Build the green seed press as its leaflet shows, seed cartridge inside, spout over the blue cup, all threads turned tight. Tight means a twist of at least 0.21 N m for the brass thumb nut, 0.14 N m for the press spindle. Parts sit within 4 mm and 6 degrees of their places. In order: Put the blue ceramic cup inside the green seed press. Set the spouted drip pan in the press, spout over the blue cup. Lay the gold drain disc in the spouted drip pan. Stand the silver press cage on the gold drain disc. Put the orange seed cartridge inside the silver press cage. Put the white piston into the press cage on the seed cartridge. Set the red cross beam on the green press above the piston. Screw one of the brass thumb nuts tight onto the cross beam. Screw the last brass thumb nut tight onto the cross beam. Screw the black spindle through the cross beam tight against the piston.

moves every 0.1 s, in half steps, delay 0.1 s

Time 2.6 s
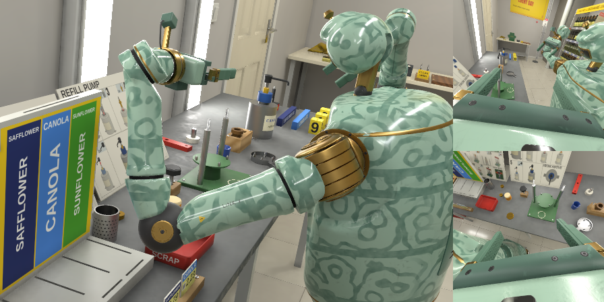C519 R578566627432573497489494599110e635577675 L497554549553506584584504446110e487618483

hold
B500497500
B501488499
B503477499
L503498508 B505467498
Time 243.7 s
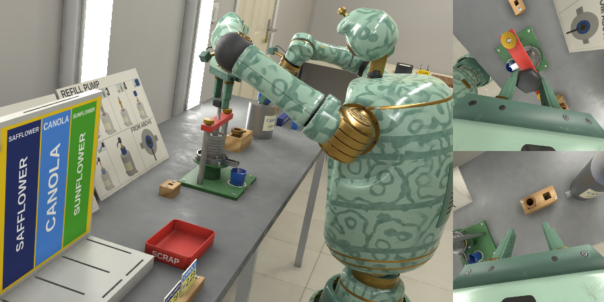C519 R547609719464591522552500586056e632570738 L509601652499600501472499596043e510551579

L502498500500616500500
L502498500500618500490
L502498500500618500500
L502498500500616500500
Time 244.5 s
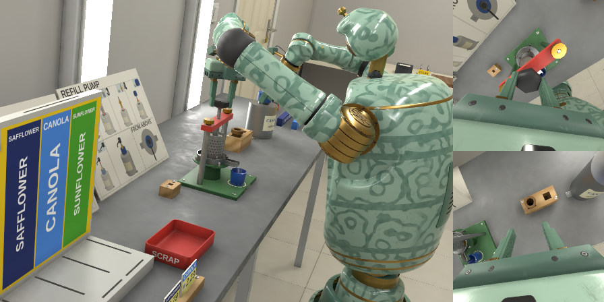C519 R547609719464591522552500586056e632570738 L509601652499600501599501511043e511548579

L502498500500616500500
L504498499500616500500
L504500499500618500500
L504500499500618500500
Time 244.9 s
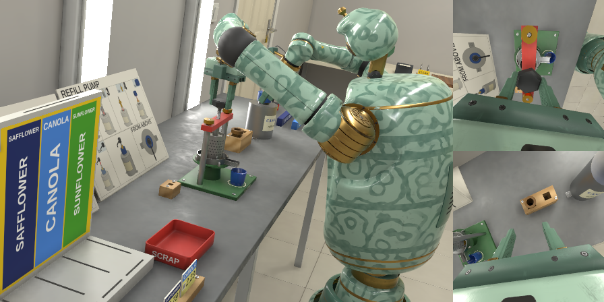C519 R547609719464591522552500586056e632570738 L509601652499600501573502431043e512548579

L504500499500618500500
L504500499500612500500
L504498499500588500500
L504498499500566500500
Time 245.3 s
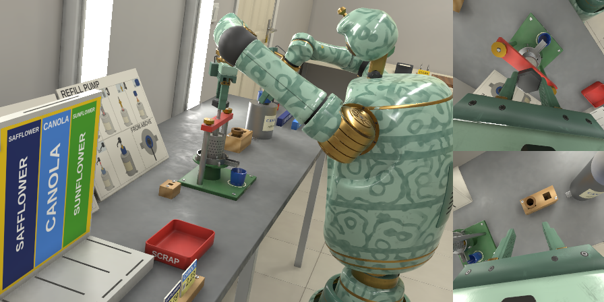C519 R547609719464591522552500586056e632570738 L509601652499600501502501400043e512547579

L504498499500554500500
L504498499500552500500
L504498499500552500500
L504498499500552500500
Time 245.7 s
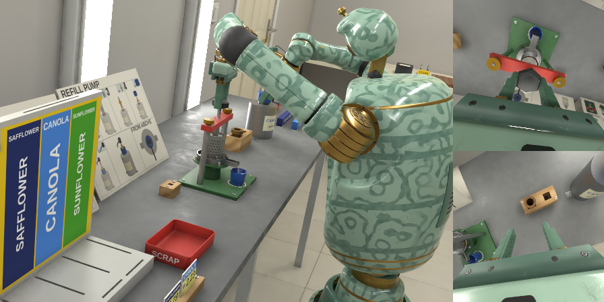C519 R547609719464591522552500586056e632570738 L509601652499600501464501407043e512547579

L504498499500538500500
L500498500500486500490
hold
hold
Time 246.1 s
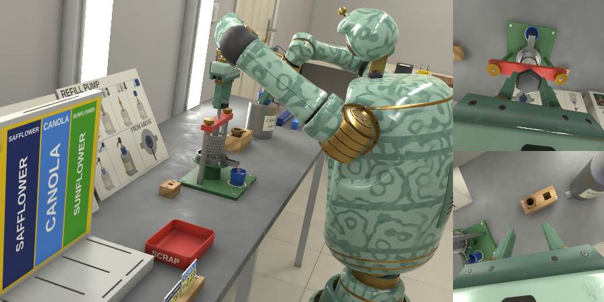C519 R547609719464591522552500586056e632570738 L509601652500600501464501407043e512547579

hold
hold
L500498500500510500500
L500498500500516500490
L502498500500516502500
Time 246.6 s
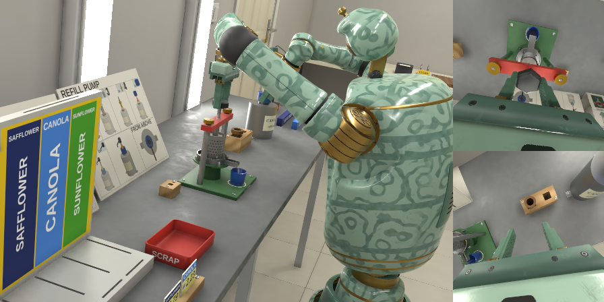C519 R547609719464591522552500586056e632570738 L509601652500600501461501408044e512547579

hold
L502498500500508500500
hold
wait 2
L502498500500506500522
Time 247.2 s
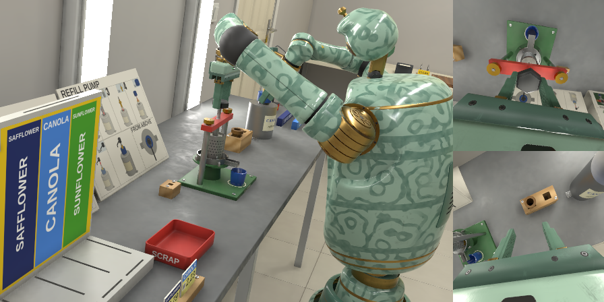C519 R547609719464591522552500586056e632570738 L509601652499600501459500409044e512547579

hold
hold
hold
hold
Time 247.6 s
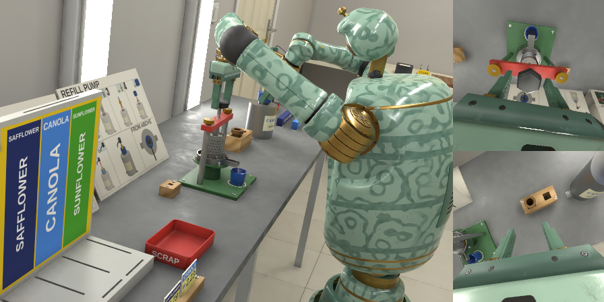C519 R547609719464591522552500586056e632570738 L509601652499600501457500410066e512547579

hold
hold
hold
L501500498
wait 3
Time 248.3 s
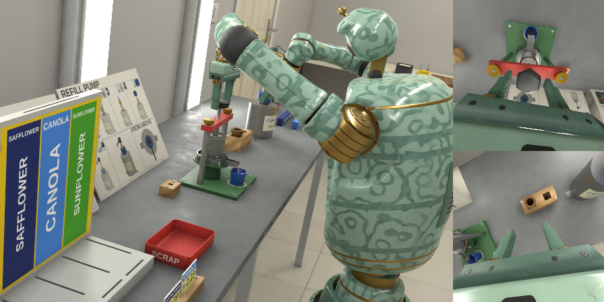C519 R547609719464591522552500586056e632570738 L509601652499600501457500410066e512547579

L500480498
L500462498
L499460494500496500500
L495466489500488498500
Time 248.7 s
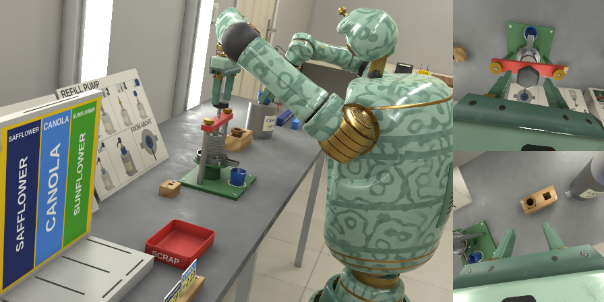C519 R547609719463591522552500586056e632570738 L509595652499600501458501409066e514544579

L487476470499474496500
L480482451499460496500
L474488434498442492500
L471494429498428490500
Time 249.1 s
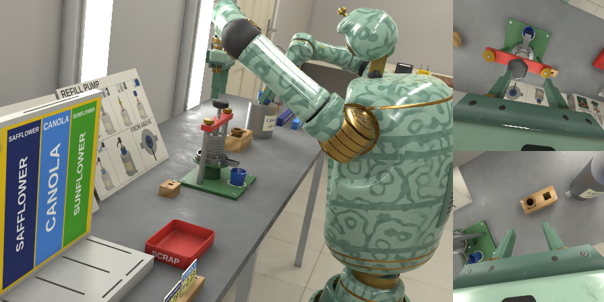C519 R547609719463591522551500586056e632570738 L504591642503600501486501401066e512542570

L471498431500422490500
L474502434500420490500
L477504438502420489500
L478506442504418491500
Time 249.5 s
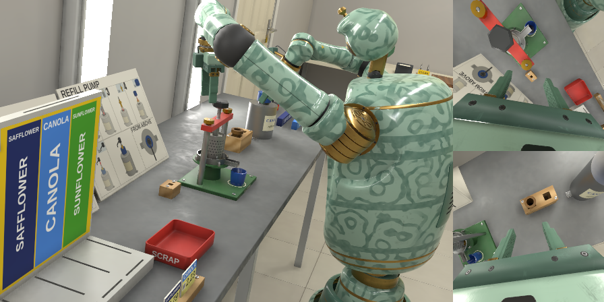C519 R547609719463591522552500586056e632570738 L498592628510599506544501410066e508545554

L476508444506418492500
L477510446506418492500
L479512447508418492500
L478514450509418496500
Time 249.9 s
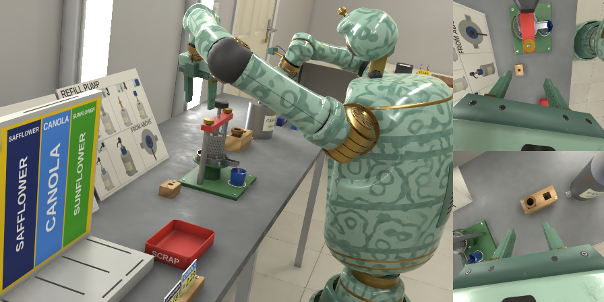C519 R547609719463591522551500586056e632570738 L493594616509598518588501453066e507551537

L478516450510418498500
L477518448510418498500
L477522446510418500500e521524431
L475526446509418502500
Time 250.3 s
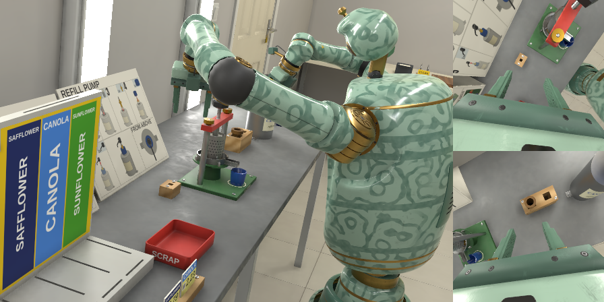C519 R547609719463591522551500586056e632570738 L487598605496596528599501512066e510558521

L474526444509418504500
L471528439510418506500
L468526436508420506500
L465524432506424507500
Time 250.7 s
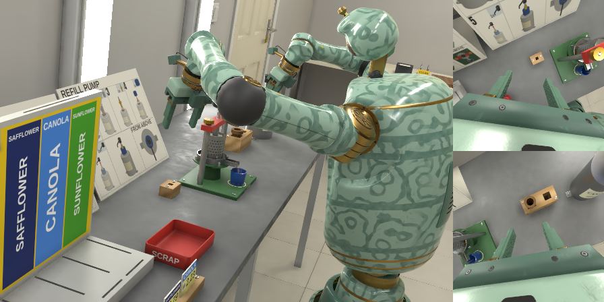C519 R547609719464591522551500586056e632570738 L481604592475593527574500567066e515564509

L468520434504434507500
L469518440502446508500
L476514452501460506500
L483510465501474504500
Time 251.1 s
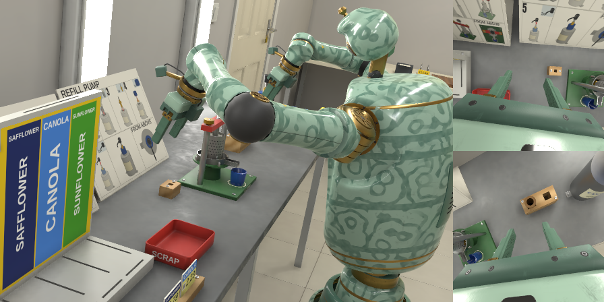C519 R547609719464591522552500586056e632570738 L474608580462591517541500591066e519569503

L491504480500486502500
hold
hold
hold
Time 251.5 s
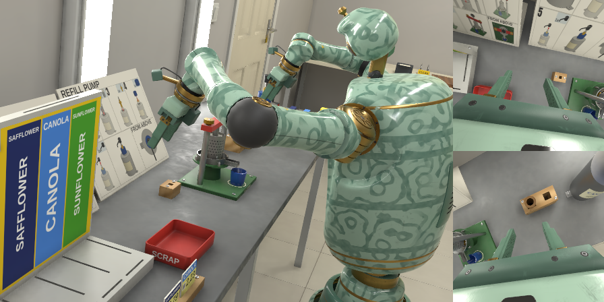C519 R547609719464591522552500586056e632570738 L472609577460591515535500594066e520569502

hold
hold
hold
hold
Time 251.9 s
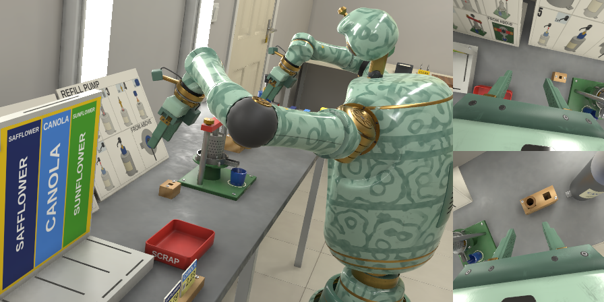C519 R547609719464591522552500586056e632570738 L472609577460591515535500594066e520569502

hold
L502500500
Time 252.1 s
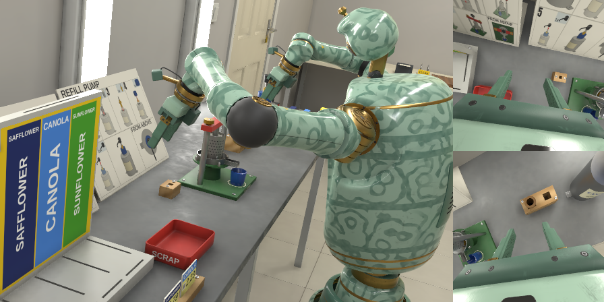C519 R547609719464591522552500586056e632570738 L472609577460591515535500594066e520569502

done
